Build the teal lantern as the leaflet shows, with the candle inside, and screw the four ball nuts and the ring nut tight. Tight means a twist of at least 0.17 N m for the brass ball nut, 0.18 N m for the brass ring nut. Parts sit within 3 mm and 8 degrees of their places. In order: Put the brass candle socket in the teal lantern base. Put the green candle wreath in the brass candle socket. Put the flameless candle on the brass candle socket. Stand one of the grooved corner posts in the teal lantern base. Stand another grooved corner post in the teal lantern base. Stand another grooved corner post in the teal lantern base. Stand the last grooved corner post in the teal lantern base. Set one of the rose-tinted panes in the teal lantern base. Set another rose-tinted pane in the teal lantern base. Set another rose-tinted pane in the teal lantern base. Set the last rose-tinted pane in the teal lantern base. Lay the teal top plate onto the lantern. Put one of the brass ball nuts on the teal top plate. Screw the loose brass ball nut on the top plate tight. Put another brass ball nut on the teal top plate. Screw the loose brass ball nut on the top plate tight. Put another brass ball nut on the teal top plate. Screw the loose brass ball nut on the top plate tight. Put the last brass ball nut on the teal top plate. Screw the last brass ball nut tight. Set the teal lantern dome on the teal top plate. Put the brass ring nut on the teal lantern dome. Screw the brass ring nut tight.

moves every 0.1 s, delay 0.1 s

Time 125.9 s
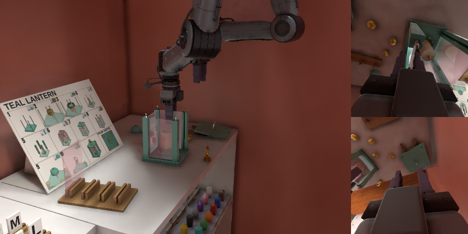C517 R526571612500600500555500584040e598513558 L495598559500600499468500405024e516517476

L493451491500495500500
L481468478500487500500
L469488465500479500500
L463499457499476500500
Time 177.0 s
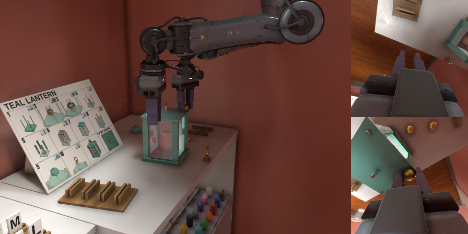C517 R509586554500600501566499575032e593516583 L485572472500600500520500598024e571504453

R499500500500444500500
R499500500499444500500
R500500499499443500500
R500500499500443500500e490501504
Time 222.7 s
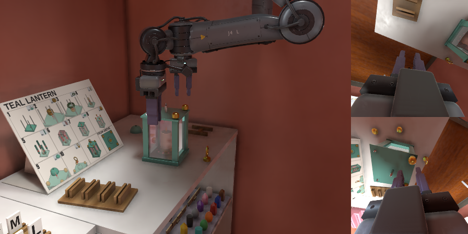C517 R507572554500600500599500516032e582517590 L485572472500600500520500598024e571504453

R514500549501461500500
R514500550501461500500
R513500549500461500500
R513500547500462500500
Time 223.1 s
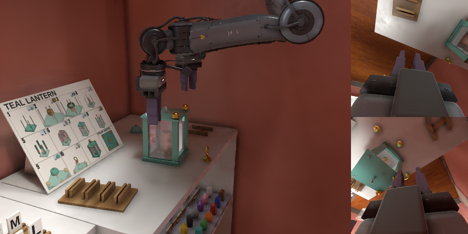C517 R513571576500600500571500570032e599514587 L485572472500600500520500598024e571504453

R512500543501465500500
R509500532501474500500
R505500519500484500500
R502500509500492500500
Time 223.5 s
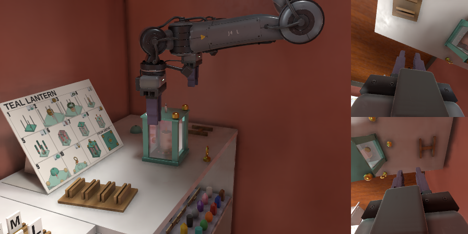C517 R518571593500600500533500595032e606513576 L485572472500600500520500598024e571504453

hold
hold
hold
hold
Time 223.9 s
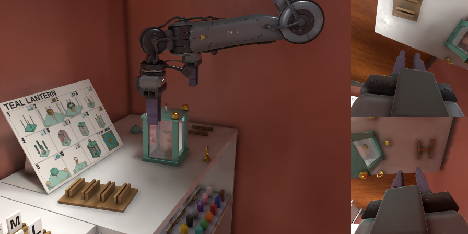C517 R518571594500600500529500596032e606513574 L485572472500600500520500598024e571504453

hold
B502502504
B507506518
B513511536
B518515550
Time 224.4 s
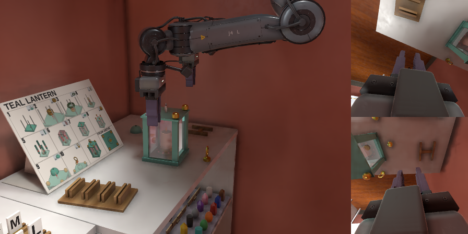C517 R513571592500600500525500597032e603513575 L485572468500600500516500599024e571504453

B521517557
B521518558
B518516550
B513511536
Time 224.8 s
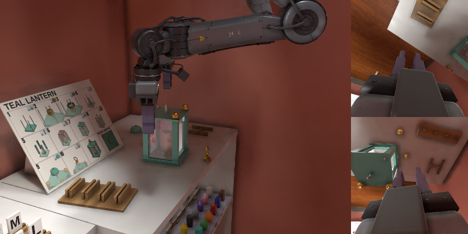C517 R489571578500600500508500600032e582513578 L482572452500600500499500600024e571504452

B506505518
hold
hold
hold
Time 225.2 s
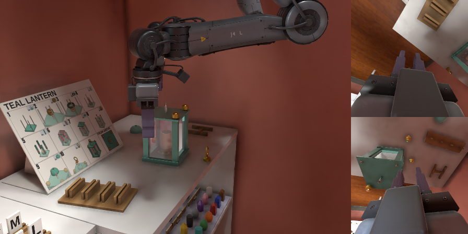C517 R484571574500600500503500600032e573513578 L483572447500600500494500600024e571504452

hold
hold
R499501500500495500510
R497503501500487500500
R494506501500477500500
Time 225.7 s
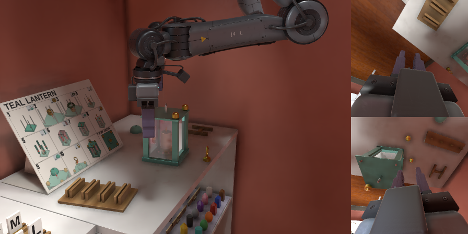C517 R484571574500600500502500600032e573513577 L483572447500600500494500600024e571504451

R491508501500469500500
R490509502500464500500
R490509502500461500500
R491509502500460500500
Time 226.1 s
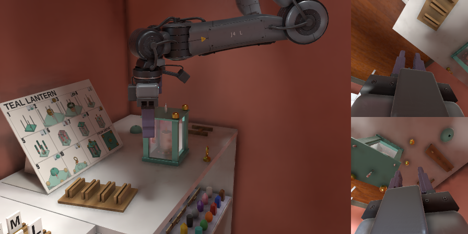C517 R480575575500600500456500590042e570514574 L483572447500600500494500600024e571504451

R490509502500461501500
R490509502500461501500
R490509502500461500500
R489509502500461500500
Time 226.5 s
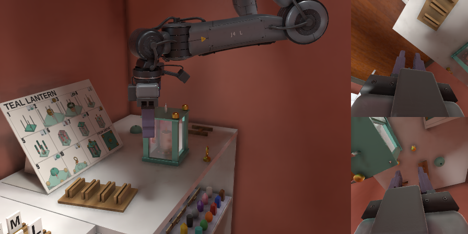C517 R476579575500600501412499548042e566515572 L483572447500600500494500600024e571504451

R490511501500461500500
R491517502500463500500
R492525502500469500500
R495538501500481500500
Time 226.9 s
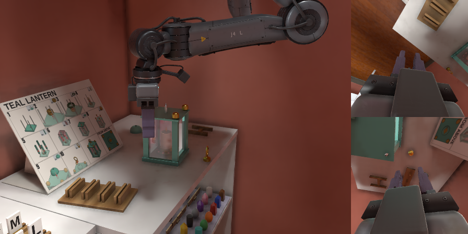C517 R472584576500600501400500497042e559516575 L483572447500600500494500600024e571504451

R498550500499493500500
R500552500e485500518
R500547500e485500511
R500534500e487500506
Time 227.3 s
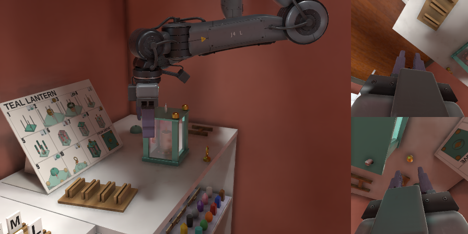C517 R470605576500600500404500472042e552517585 L483572447500600500494500600024e571504451

R500520500
R500509500
hold
R500500500
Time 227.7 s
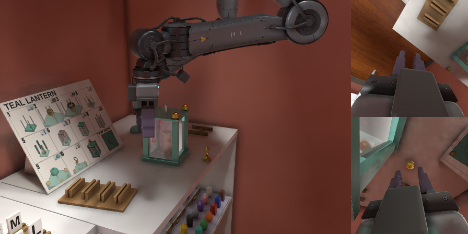C517 R470616576500600500404500473042e547517586 L483572447500600500494500600024e571504451

hold
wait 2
R500506499
R499514498
R498522499500499500500
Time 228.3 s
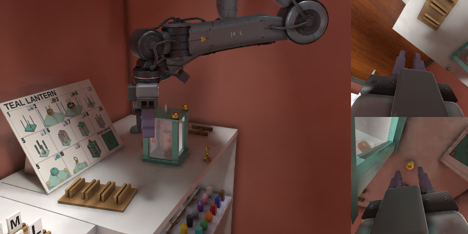C517 R470617576500600500404500473042e547517586 L483572447500600500494500600024e571504451

R499526499
R500522499
R500515499500500500472
R500507501
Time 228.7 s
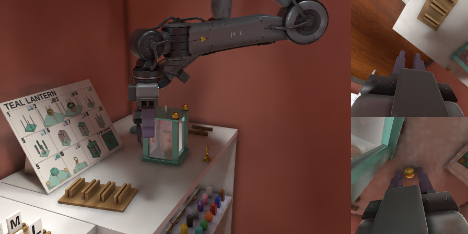C517 R470627576500600500404500472042e540517586 L483572447500600500494500600024e571504451

R500502501
hold
hold
hold
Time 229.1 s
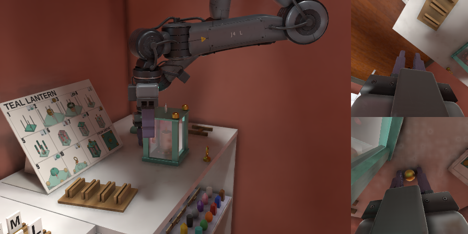C517 R470629576500600500404500472029e538517586 L483572447500600500494500600024e571504451

hold
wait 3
R500492500
R500483500
R501469500
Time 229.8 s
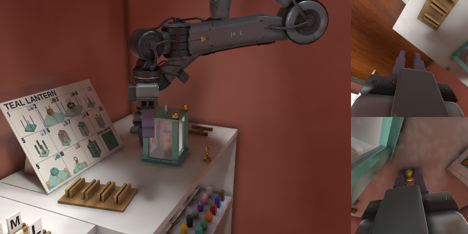C517 R469628576500600500404500472024e539517586 L483572447500600500494500600024e571504451

R500456500e527500499
R500448500e527500493
R500444500500500500500e524500487
R500443500500499500500e519500481
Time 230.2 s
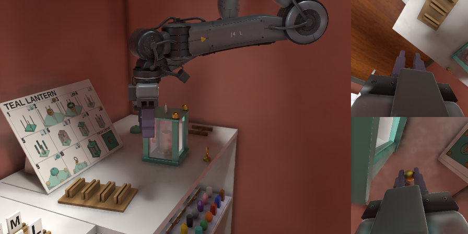C517 R470609576500600500404499472024e550517586 L483572447500600500494500600024e571504451

R501445499500495499500e514500475
R505457495501483499500e510500476
R509469491500471499500e508500481
R512480489500464500500e506499486
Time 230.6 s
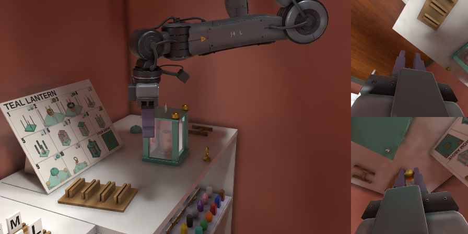C517 R471586575499600500408499461024e558517576 L483572447500600500494500600024e571504451

R513488487500460500500e506499490
R514492486500460499500
R515493484500460499500
R514494485500461500500
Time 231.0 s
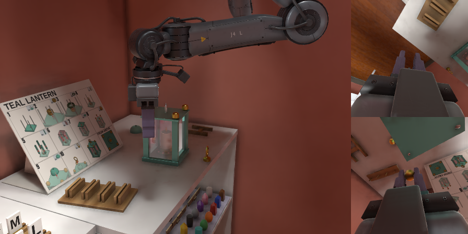C517 R477579569499600500446500416024e561516572 L483572447500600500494500600024e571504451

R513495487499465500500
R510497490499474499500
R506498493500484499500
R503499498500493500500
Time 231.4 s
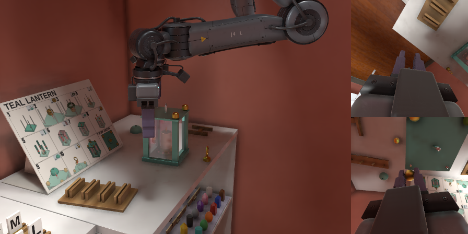C517 R482577564500600500495500400024e563516568 L483572447500600500494500600024e571504451

R501500499500498500500
hold
hold
R499507500
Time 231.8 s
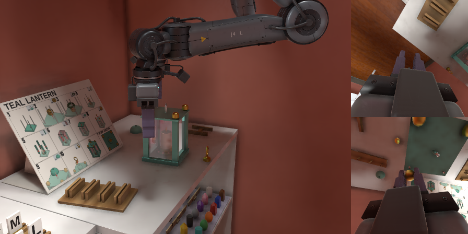C517 R483577563500600500502500400024e563515568 L483572447500600500494500600024e571504451

R499513500
R499514501
R500514500
R500512500
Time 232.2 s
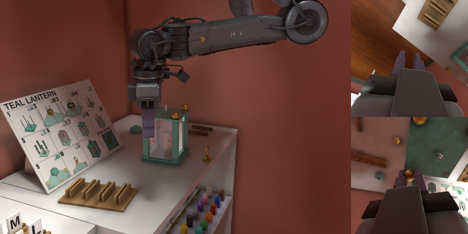C517 R483581563500600500502500400024e562516577 L483572447500600500494500600024e571504451

R500510500
R500506500
hold
hold
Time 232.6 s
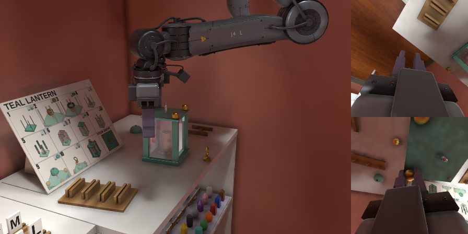C517 R483585563500600500502500400024e561515585 L483572447500600500494500600024e571504451

hold
R499502500500524500500
R499502500500549500500
R499502500500557501500
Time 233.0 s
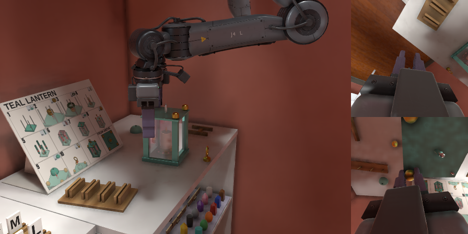C517 R483585563500600500476500403024e562515583 L483572447500600500494500600024e571504451

R499502501500558501500
R500502501500558500500
R500502501500558500500
R500502501500558500500
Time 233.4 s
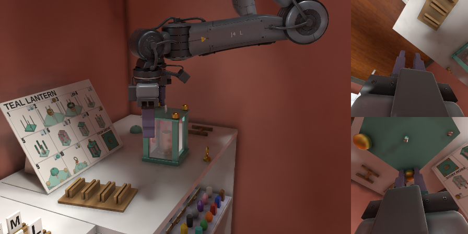C517 R483585563500600501410500456024e567514581 L483572447500600500494500600024e571504451

R500502502500558500500
R501502502500558500500
R501502502500558500500
R501502502500558500500
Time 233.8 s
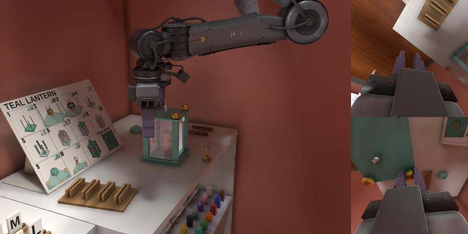C517 R483585563500600500409500542024e570514579 L483572447500600500494500600024e571504451

R502502502500558500500
R502501501500558500500
R502501501500558500500
R502501501500558499500
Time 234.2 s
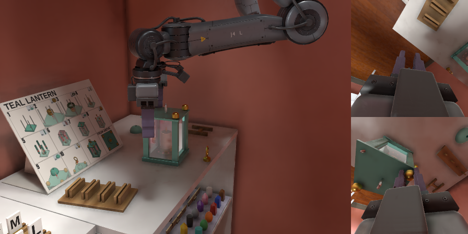C517 R483585563500600500475500597024e570514577 L483572447500600500494500600024e571504451

R502501500500558499500e492502489
R502501500500558499500
R502501500500557499500
R502501499500557500500
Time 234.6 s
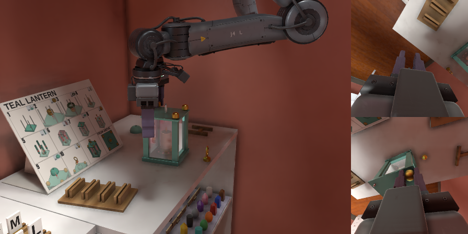C517 R483585563500600500560500580024e567514573 L483572447500600500494500600024e571504451

R502501499499557500500
R502501499499557500500
R502501498499557499500e489501478
R501501498499557499500e493501486
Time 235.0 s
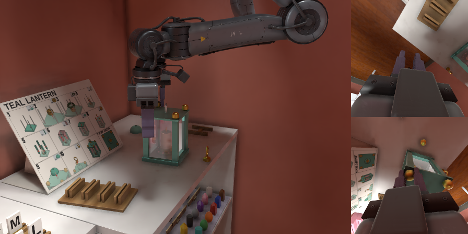C517 R483585563500600500600500505024e563515565 L483572447500600500494500600024e571504451

R501501498500557500500e499500493
R501501498500557500500e501499498
R500500498499557500500e501499499
R500500498499557500500e499499496
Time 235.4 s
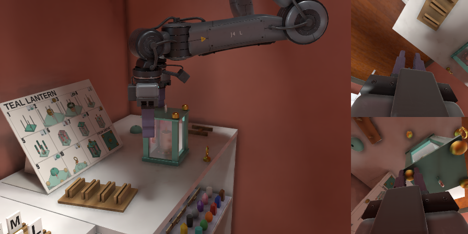C517 R483585563500600500567500425024e561515562 L483572447500600500494500600024e571504451

R500500498500557500500e499500496
R500500499499556500500e500499499
R499500499499554500515e499499496
R499500499500539500508
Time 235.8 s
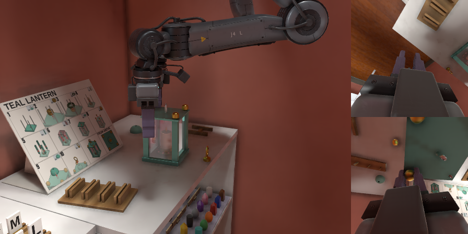C517 R483586563500600500486500401024e561515561 L483572447500600500494500600024e571504451

R499500499500522500500
R499500499499510500500
hold
R500500501
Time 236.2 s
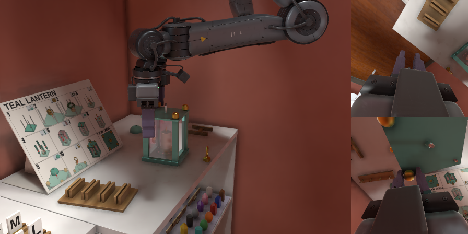C517 R483586563500600500456499410032e560515557 L483572447500600500494500600024e571504451

Re501501505
hold
hold
hold
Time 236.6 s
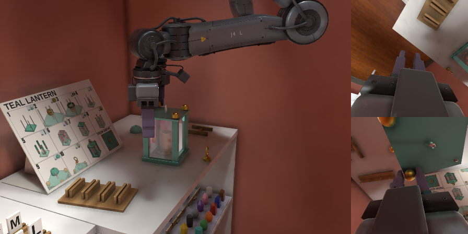C517 R483586563500600500456500410032e560515558 L483572447500600500494500600024e571504451

R500500500500475500500
R500500500500451500500
R501500501500443500500
R501500500500443500500
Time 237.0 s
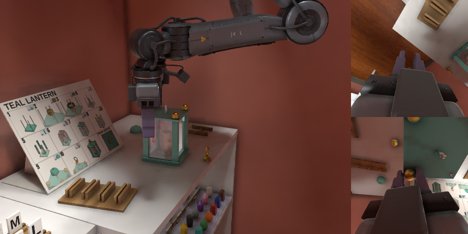C517 R483586563500600500503500400032e562516564 L483572447500600500494500600024e571504451

R501500500500443501500
R500500500499443501500
R500500500499443500500
R500500500500443500500
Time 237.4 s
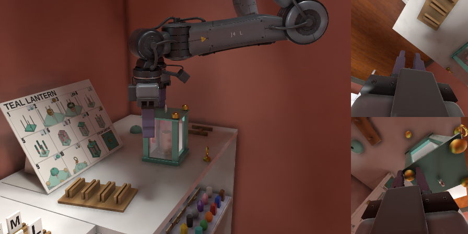C517 R483586563500600500580500439032e567515572 L483572447500600500494500600024e571504451

R500500500500444500500
R500500500499444500500
R500500500499444500500
R501501500499443500500
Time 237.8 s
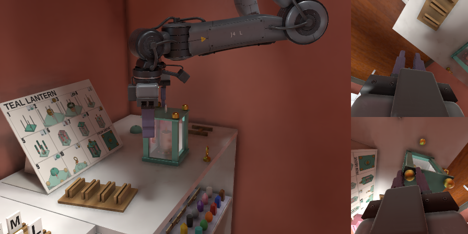C517 R483586563501600500597499523032e569514576 L483572447500600500494500600024e571504451

R500500500500443501500
R499500500500444501500
R500500500500444500500
R500500500500443499500
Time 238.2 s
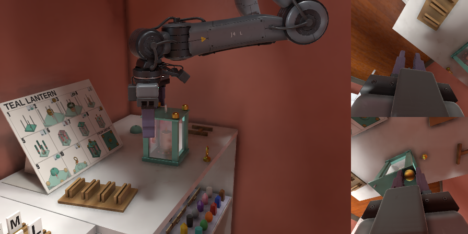C517 R483586563500600501554500584032e570514578 L483572447500600500494500600024e571504451

R500500500500443499500
R499500500499444500500e491502504
R500500500499444500500
R500500501500443500500
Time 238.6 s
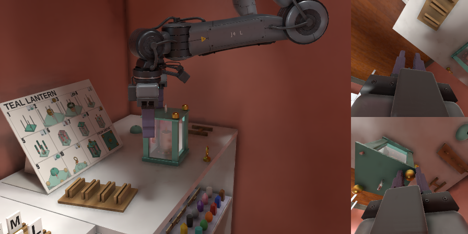C517 R483586563500600500458499591032e568514581 L483572447500600500494500600024e571504451

R500500500500443500500
R500500500500444499500
R500500500500444499500
R499500499500443500500
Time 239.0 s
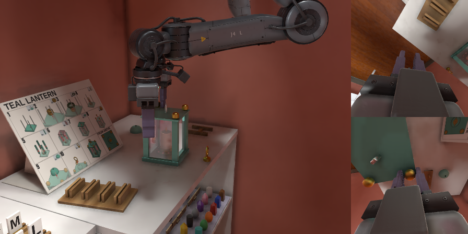C517 R483586563500600501407499536032e562515585 L483572447500600500494500600024e571504451

R500500500500443500500e484500516
R500500501500444499500e492501505
R501501499499444499500e498501499
R500501499500443500500e501500498
